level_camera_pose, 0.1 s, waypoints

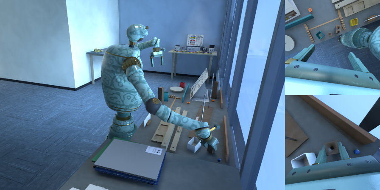R 437 701 993, 50 80 34, 56 0 -83, 35. L 147 364 1805, 11 98 -16, -80 -1 -60, 110. Base. Camera 744, 1 35 94, 100 -2 0
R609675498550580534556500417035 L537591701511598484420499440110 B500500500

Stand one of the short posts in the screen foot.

R609668498550580534556500417001
